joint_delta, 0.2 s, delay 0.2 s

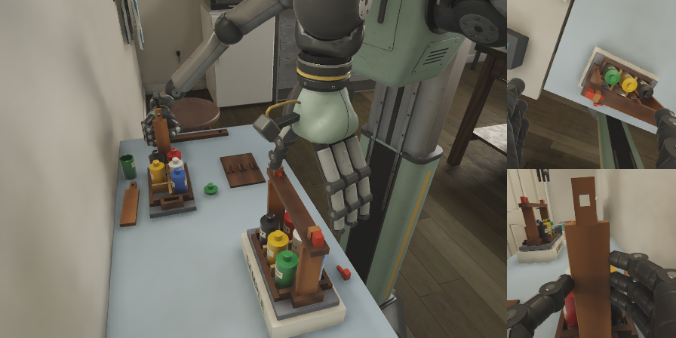R joints 24 59 -65 51 4 88 138, 476 -395 131, 30 95 1, 95 -30 0, 34, tips 0 -27 144, 23 26 146, 0 25 146, -23 25 147. L joints 138 46 -131 121 -71 25 -107, 455 263 365, 0 0 -100, 9 -100 0, 126, tips 0 76 145, 23 -74 147, 0 -74 147, -23 -74 147. Torso joints 835. Base. Camera 717 552 657, -42 -71 -57, -86 51 0

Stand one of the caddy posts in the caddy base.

R506482490470500512494485t500522492i500487497m500487497r500487497 B500500500
